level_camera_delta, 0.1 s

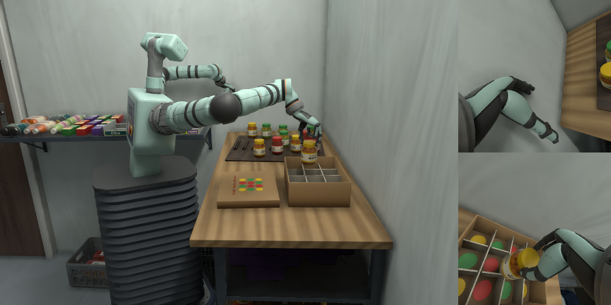R 264 364 1203, -1 100 1, 84 1 -54, 24, tips 12 14 104, 13 64 105, 5 37 53. L -9 354 2039, 0 100 0, -76 0 -65, 81, tips 13 10 103, 18 -89 104, 4 -90 105. Base. Camera 546, -1 31 95, 100 4 0

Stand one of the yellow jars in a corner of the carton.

R528501458499514499485t501520496i502481496m500500501 L500500501500500500500m500498499 B500500500
